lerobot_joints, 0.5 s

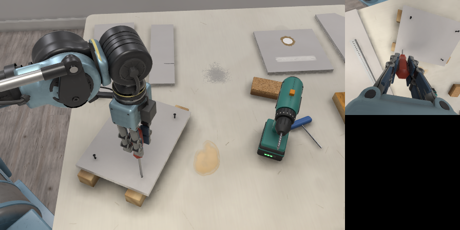R joints -64 -8 89 -1 90 -134, 468 425 213, 0 0 -100, -31 95 0, 25. Camera 826 141 848, -42 48 -77, 75 66 0
{"j1.pos": -64.2, "j2.pos": -8.0, "j3.pos": 89.0, "j4.pos": -0.6, "j5.pos": 89.8, "j6.pos": -133.9, "grip.pos": 21}

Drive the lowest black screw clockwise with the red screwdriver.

{"j1.pos": -64.1, "j2.pos": -7.9, "j3.pos": 91.0, "j4.pos": -0.5, "j5.pos": 89.8, "j6.pos": -125.7, "grip.pos": 0}
